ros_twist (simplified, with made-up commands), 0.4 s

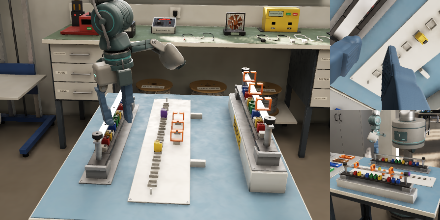R 573 20 131, 7 5 -100, 79 61 9, 33. Base. Camera 874 -800 504, -22 90 -38, 97 24 1

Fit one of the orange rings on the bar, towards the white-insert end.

twist: {linear: {x: 0.147, y: 0.169, z: 0.002}, angular: {x: -0.05, y: 0.09, z: -0.56}}
gripper: {position: 0.049}
cmd_vel: {linear: {x: 0.000, y: 0.000}, angular: {z: 0.000}}
